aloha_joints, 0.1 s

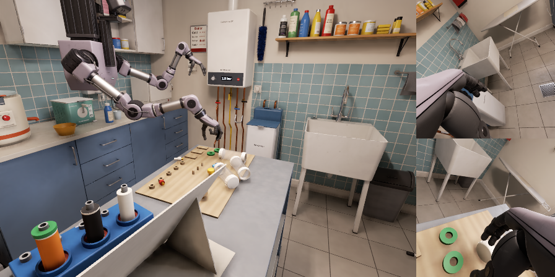R joints 41 -5 64 -4 -68 -1, 701 -218 116, 0 0 -100, 100 6 0, 51, tips 15 14 124, 23 80 125, 5 80 125, -11 40 66, -27 37 59. L joints 57 26 95 27 -115 2, 592 425 424, 0 0 -100, -100 0 0, 96, tips 15 12 123, 26 -105 124, 5 -106 125, -16 -106 122, -40 -102 103. Torso joints 795. Base. Camera 680 -1317 496, 0 94 -33, 100 0 1
[1.003, 0.459, 1.658, 0.475, -2.006, 0.042, 1.00, 0.015, 0.012, 0.123, 0.026, -0.105, 0.124, 0.005, -0.106, 0.125, -0.016, -0.106, 0.122, -0.040, -0.102, 0.103, 0.722, -0.093, 1.110, -0.065, -1.188, -0.018, 0.53, 0.015, 0.014, 0.124, 0.023, 0.080, 0.125, 0.005, 0.080, 0.125, -0.011, 0.040, 0.066, -0.027, 0.037, 0.059, 0.795, 0.000, 0.000, 0.000]

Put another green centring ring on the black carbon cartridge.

[1.002, 0.459, 1.658, 0.476, -2.005, 0.043, 1.00, 0.015, 0.012, 0.123, 0.026, -0.105, 0.124, 0.005, -0.106, 0.125, -0.016, -0.106, 0.122, -0.040, -0.102, 0.103, 0.706, -0.124, 1.006, -0.093, -1.069, 0.003, 0.53, 0.015, 0.014, 0.124, 0.023, 0.080, 0.125, 0.005, 0.080, 0.125, -0.011, 0.040, 0.066, -0.027, 0.037, 0.059, 0.795, 0.000, 0.000, 0.000]
